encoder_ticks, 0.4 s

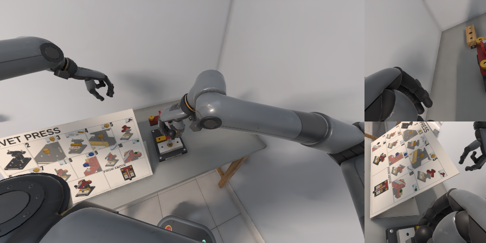R joints 74 41 -60 128 79 -65 18, 389 121 984, 0 -1 -100, 12 99 -1, 24, tips 16 27 123, 25 68 124, 6 67 124, -13 40 59. L joints 71 124 -70 118 119 -49 -11, 482 451 1031, 0 0 -100, -94 33 0, 19, tips 17 -29 123, 25 -65 124, 6 -65 125, -13 -40 66. Torso joints 578. Base. Head 14 46. Camera 128 19 1334, 67 17 -72, 24 -97 0
2893,2518,1368,3502,2942,1305,2252,24,16,27,123,25,68,124,6,67,124,-13,40,59,2858,3461,1255,3394,3402,1487,1927,19,17,-29,123,25,-65,124,6,-65,125,-13,-40,66,578,0,0,2048,2206,2573

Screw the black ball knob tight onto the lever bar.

2936,2444,1282,3569,2636,1057,2919,9,18,32,122,25,64,123,6,64,123,-13,42,59,2857,3461,1254,3395,3401,1489,1928,19,17,-30,123,25,-65,124,6,-65,125,-13,-40,66,579,0,0,2048,2206,2573
